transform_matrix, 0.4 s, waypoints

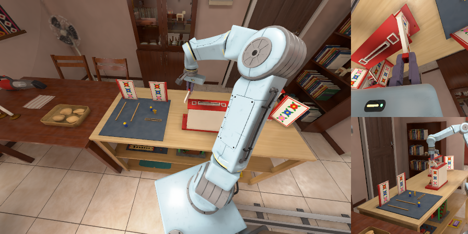R 514 -93 318, -1 0 -100, 74 68 -1, 11. Base. Head -19 49. Camera 14 159 710, 62 -21 -76, -32 -95 0
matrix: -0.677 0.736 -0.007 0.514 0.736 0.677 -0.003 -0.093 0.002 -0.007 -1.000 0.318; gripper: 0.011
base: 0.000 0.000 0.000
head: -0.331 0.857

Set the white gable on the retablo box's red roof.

matrix: -0.309 0.951 -0.011 0.490 0.951 0.309 0.005 -0.139 0.008 -0.008 -1.000 0.333; gripper: 0.000
